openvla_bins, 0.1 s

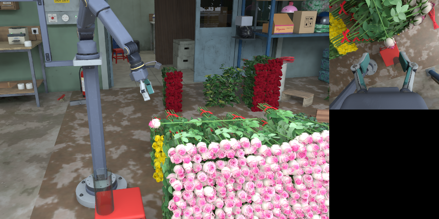R -71 -66 1351, 34 88 33, -17 40 -90, 76. Camera 1288, -1 -94 -35

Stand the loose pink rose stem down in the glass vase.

143 135 129 125 118 121 202
